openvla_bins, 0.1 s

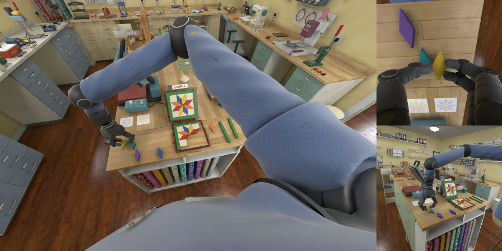R -389 104 756, 0 60 80, -99 8 -6, 22, tips 0 -25 159, 15 20 160, -15 20 160. Base. Head -12 52. Camera 711, 0 -61 -80

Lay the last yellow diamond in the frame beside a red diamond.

149 126 129 128 130 131 12 128 128 128 128 128 128 128 128 128 128 128 128 128 128
